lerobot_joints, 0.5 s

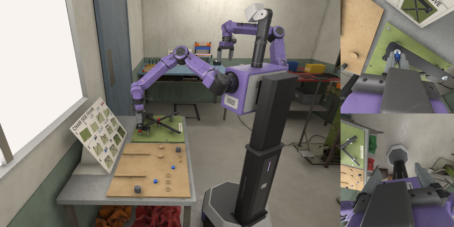R joints 151 24 72 99 2 -114 105, 357 -37 464, 0 0 -100, 0 -100 0, 94. L joints 122 16 -54 91 66 -60 17, 374 616 122, 0 0 -100, 99 -14 0, 16. Torso joints 779. Base. Camera -743 992 702, 80 -43 -41, -47 -88 1
{"right_j1.pos": 150.6, "right_j2.pos": 24.1, "right_j3.pos": 72.0, "right_j4.pos": 99.3, "right_j5.pos": 2.3, "right_j6.pos": -113.9, "right_j7.pos": 105.1, "right_grip.pos": 100, "left_j1.pos": 121.8, "left_j2.pos": 15.7, "left_j3.pos": -54.0, "left_j4.pos": 90.5, "left_j5.pos": 66.4, "left_j6.pos": -60.3, "left_j7.pos": 16.6, "left_grip.pos": 17, "t1.pos": 778.7, "forward.pos": 0.0, "left.pos": 0.0, "turn_left.pos": 0.0}

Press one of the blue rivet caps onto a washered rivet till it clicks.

{"right_j1.pos": 150.6, "right_j2.pos": 24.0, "right_j3.pos": 71.9, "right_j4.pos": 99.3, "right_j5.pos": 2.3, "right_j6.pos": -113.9, "right_j7.pos": 105.1, "right_grip.pos": 100, "left_j1.pos": 120.5, "left_j2.pos": 16.5, "left_j3.pos": -52.8, "left_j4.pos": 90.1, "left_j5.pos": 66.7, "left_j6.pos": -58.9, "left_j7.pos": 15.9, "left_grip.pos": 0, "t1.pos": 778.7, "forward.pos": 0.0, "left.pos": -0.1, "turn_left.pos": 0.0}
